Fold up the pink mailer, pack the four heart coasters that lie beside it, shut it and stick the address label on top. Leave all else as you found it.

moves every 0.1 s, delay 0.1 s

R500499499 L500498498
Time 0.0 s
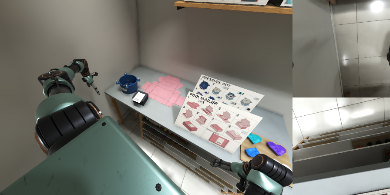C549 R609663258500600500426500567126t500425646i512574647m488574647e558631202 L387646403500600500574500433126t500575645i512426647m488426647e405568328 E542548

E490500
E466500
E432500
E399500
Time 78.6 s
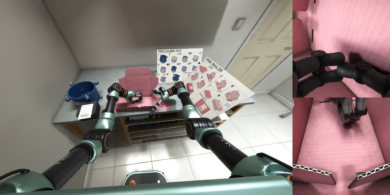C549 R510647372416554496495500600126t500414638i512596633m488586639e560605296 L488650377567571523432570479000t500504627i512496630m488496630e447611284 E497548

Rt500507504i500496503m500496502
Rt500507504i500495503m500496502
Rt500507504i500494503m500495502
Rt500508504m500494503
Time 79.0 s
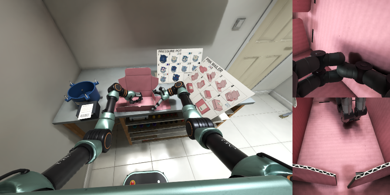C549 R511647372416554496495500600126t500417640i512592635m488582640e560606296 L488650377567571523432570479000t500504627i512496630m488496630e447611284 E497548

Rt500511505i500494502m500491504
Rt500512505i500496502m500490505
Rm500490505
Rt500512505i500492504
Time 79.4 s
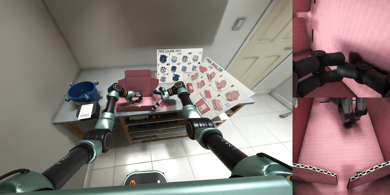C549 R511647372416554496495500600126t500419641i512586638m488579642e560606296 L488650377567571523432570479000t500504627i512496630m488496630e447611285 E497548

Rt500513505i500491504m500489504
Rt500514506i500491504m500488505
Rt500519507i500490505m500483506
Rt500520508i500490505m500482507
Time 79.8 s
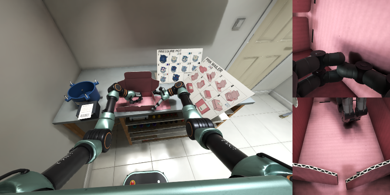C549 R511646372416554496495499600126t500419641i512579642m488577643e560606296 L488650377567571523432570479000t500504627i512496630m488496630e447611285 E497548

Rt500526509i500485507m500477508
Rt500525510
Rt500524509
hold
hold
hold
Rt500524509i500485506
hold
hold
hold
Rt500523509i500483506
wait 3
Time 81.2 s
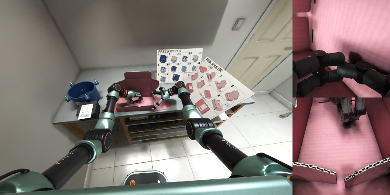C549 R511646373416554497496499600126t500416641i512576644m488575645e560606296 L488650377567571523432570479000t500504627i512496630m488496630e447611285 E497548

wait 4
Ri500483506
hold
hold
hold
Ri500482506
hold
hold
hold
Ri500481507
L500509497t500504502i500500501m500500501
L499496494499500497500t500514508i500490506m500490506
L493485490496498497500t500529514i500473512m500473512
L478479487490491497500t500534514i500465511m500465511
L463481486485485498500t500531507i500472506m500473506
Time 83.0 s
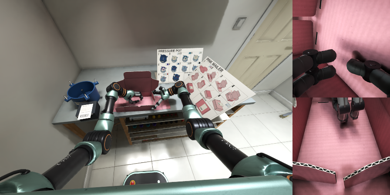C549 R511646372416554497495499600126t500416641i512576644m488575645e561606295 L486646374567571522434570474026t500522638i512480640m488480640e447612282 E497548

L456487487482482498500t500516502i500485502m500485502
L455491488480480498500t500505500
L455492489480480499500
L457493490481481499500
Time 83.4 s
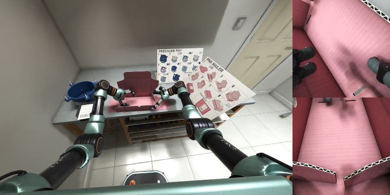C549 R511646372416554497495499600126t500416641i512576644m488575645e561606295 L469641369563575520447560440067t500543643i512459644m488459644e438614279 E497548

L460494493481480499500
L465496496481479498500
L472497499482478498500
L476498501483478498500
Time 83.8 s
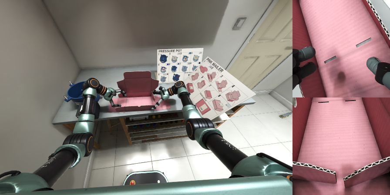C549 R511646372416554497495499600126t500416641i512576644m488575645e561606295 L453639366559579517470541414067t500542642i512459644m488459644e427613279 E497548

L481499503484478498500
L482499505484477498500
L483500507484477498500
L485501509485477498500
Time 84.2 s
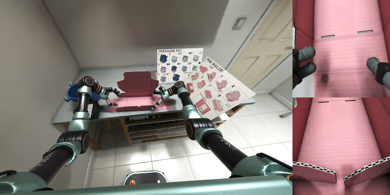C549 R511646372416554497495499600126t500416641i512576644m488575645e561606295 L445639368556581517501520402067t500542642i512459644m488459644e422610281 E497548

L487503515486477498500
L493505522488479499500
L507509526493485499500
L522511524498492500500
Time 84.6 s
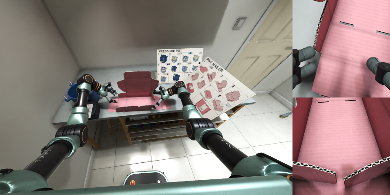C549 R511646372416554497495499600126t500416641i512576644m488575645e561606295 L440641375553583518531500405067t500542642i512459644m488459644e422605286 E497548

L531512511
L530509496501502501500
L518506480500505501500
L508501470500509502500
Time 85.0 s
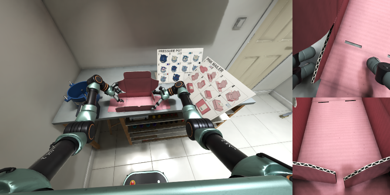C549 R510646372416554497495499600126t500416641i512576644m488575645e561606294 L452646378553583518533500406067t500542642i512459644m488459644e429604289 E497548

L507499467500513502500
L515499471499514502500
L525499479499509501500
L532500488i500506500
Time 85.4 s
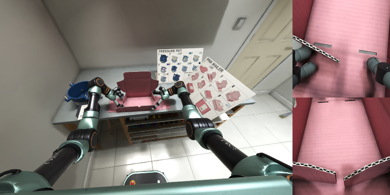C549 R512646372416554496495499600126t500415640i512576644m488574646e561606295 L456646366551585510518501402072t500542642i512449643m488458644e433611282 E497548

L539500497500499499500i500512500
Rt500534512i500486505m500482506 L541499504500498498500i500517500
L534500510500498499500i500517500
L518501508500498500500t500503501i500507500
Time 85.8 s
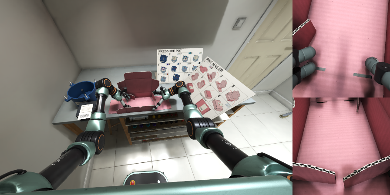C549 R511646372416554495493499600126t500416641i512576645m488575646e561605295 L468645367552585511521500402064t500541642i512461643m488458644e439612282 E497548

Ri500484505m500479506 L493500498501501500500
Rt500530510m500478506 L473499490501505500500i500500501
L455500491501509500500t500502500i500497500
L447498495500510498500i500496500
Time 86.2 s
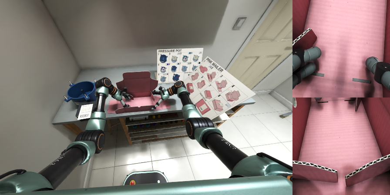C549 R510646372416554495493499600126t500418642i512576644m488576645e560605295 L464645366552585510518500402062t500541643i512466643m488458644e439612282 E497548

L444492497501510496500i500494500
Ri500483506m500476507 L450488492501510495500t500500499i500495500
L465492477501509498500
L485497468500508500500t500499500i500498500
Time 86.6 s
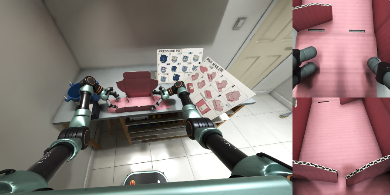C549 R511646372416554496494499600126t500418642i512577644m488577645e561605295 L443642363557582502504500400067t500543642i512460643m488458644e424608284 E497548

L511505474
Rt500527509i500481506 L527509490500502501500
L528508508500500501500
L521504521500498502500
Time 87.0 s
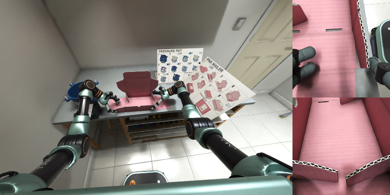C549 R511646372416554496495500600126t500419642i512577644m488577645e561605295 L448645355556583499498500400067t500543643i512459643m488458644e423613278 E497548

L515501528500497502500
L515500528500497502500
L523499522500498502500
L530499514
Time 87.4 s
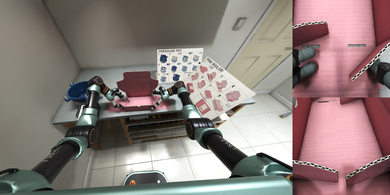C549 R511646372416554496495500600126t500419642i512577644m488577645e561606295 L454646366554584501501500400068t500544643i512459643m488458644e430607286 E497548

Rt500526509m500474507 L534499506501503501500
L539498501501507499500t500497500
Rt500531510i500485506m500479507 L539498495501507499500t500496500
L526499494500503499500i500497500
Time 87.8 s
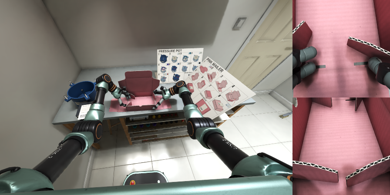C549 R512646372416554496495500600126t500419642i512577643m488577645e562605295 L467646368553585497494500400066t500543642i512460643m488458644e437604290 E497548

L496499498500498500500t500499500
L474500503501495500500t500501500i500499500
Rt500528509i500481507m500476507 L462497501505498500500
L462493497509506500500t500499496i500505493m500503493
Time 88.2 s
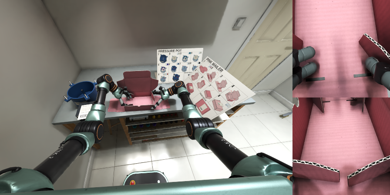C549 R511646372416554496495500600126t500421643i512580643m488579644e560605295 L464645368553585499496501400064t500541642i512458643m488459644e438604290 E497548

L473490493513515500500t500497493m500504493
L484488493514521500500t500496496i500501500m500501500
L490489492515523501500t500487497i500508500m500508500
R500502499 L491490492515523501500t500501500i500501498m500501498
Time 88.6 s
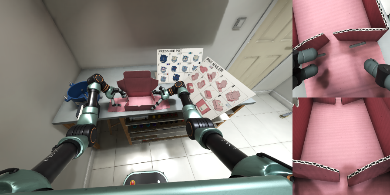C549 R511646372416554496495500600126t500421643i512580643m488579644e561605295 L454641366553585503474519405058t500537637i512462639m488462640e431607287 E497548

R504502502 L492493489516523501500t500499502i500503499m500503499
R508502506 L492495488516523501500t500493499i500507497m500507497
R510503509 L493498485516522501500t500503499i500498499m500498499
R511502510 L494500484517521502500t500500498i500500499m500500499
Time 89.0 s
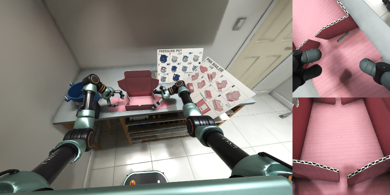C549 R512646374416554496495500600126t500421643i512580643m488579644e562603297 L450639362552585505445538426043t500530637i512469637m488469637e428610283 E497548

R512502510 L495502482518521502500t500507499i500494500m500494500
R511502508 L494504481519521502500
R507502504t500527508m500476507 L494505479519521501500t500504500
L494505479519520501500
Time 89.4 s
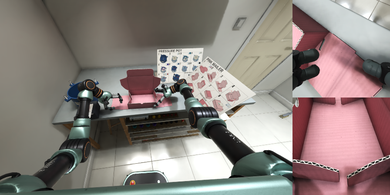C549 R516646378416554496495500600126t500420643i512580643m488579644e563595303 L448640355553584512426552457055t500536635i512464637m488464637e424616274 E497548

L495505480518520501500
R502502498 L495505481518520502500
Ri500480507m500475507 L495505482516518502500
L496504485513515501500
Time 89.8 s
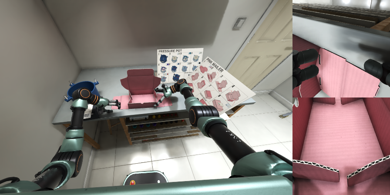C549 R516646378416554496495500600126t500421643i512580643m488578645e563594304 L446643347555582518418557494057t500538635i512464637m488463637e418621263 E497548

L498502491507508500500
hold
hold
L501499500500500500500
R502502497 L501499499 B501500501
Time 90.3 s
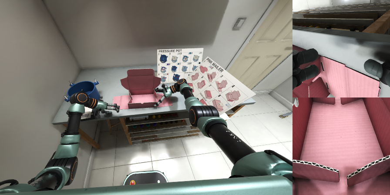C549 R516646379416554496495500600126t500421643i512579643m488578645e563594304 L445644344557580520418556508057t500538635i512464637m488463637e415622257 E497548

R503502494 L501499497 B503499502
R503502492 L501499496 B505498503
R503502491500501500500 L501499495500501500500 B506497504
R503502491t500525508i500479507 L502499495 B507497504
